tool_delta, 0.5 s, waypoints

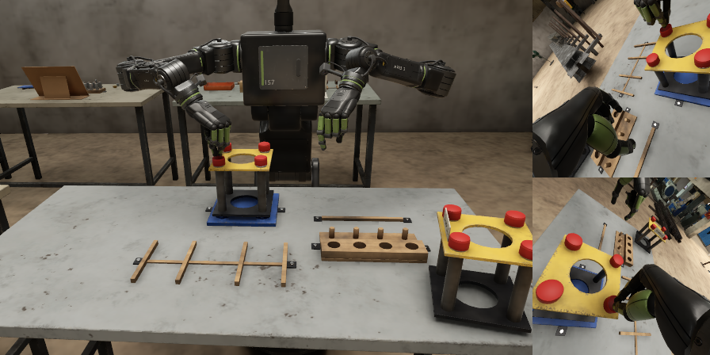R -135 356 1023, 0 100 -1, 92 -1 -38, 0, tips 15 38 125, 17 48 125, 6 43 71, -10 40 63, -21 40 57. L 161 338 1026, 0 100 -1, 67 0 74, 36, tips 15 -12 124, 15 -82 125, 7 -44 74, -10 -40 66, -21 -39 59. Base. Camera 1359, -1 39 92, 100 3 0

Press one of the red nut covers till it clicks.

R499502497501501500501t502521492i503485493m500500495r500500496l501501497 L498497501500500500499t499501500i500500500m500501499r500500499l500500500 B500500500
